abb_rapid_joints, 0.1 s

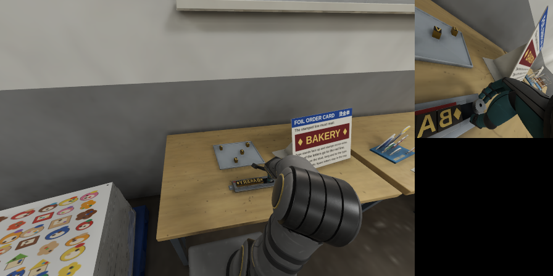R joints 27 2 -7 133 -51 15 68, 368 -237 38, 0 0 -100, 58 -82 0, 32, tips 12 17 105, 20 62 105, 6 62 106. Torso joints 462. Base. Camera 23 143 625, 76 -14 -63, -18 -98 0
MoveAbsJ [27.3,1.9,-6.7,133.5,-51.5,15.5,67.5], vmax, fine, tool0;
g_MoveTo 32.3;
Set_thumb [12.3,16.7,104.7];
Set_index [19.6,61.6,105.2];
Set_middle [5.6,61.5,105.7];
Set_torso [461.8];
Set_base [0.0,0.0,0.0];

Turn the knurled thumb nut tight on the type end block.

MoveAbsJ [31.1,1.6,-6.1,133.9,-32.8,9.6,40.3], vmax, fine, tool0;
Set_thumb [12.2,16.8,104.7];
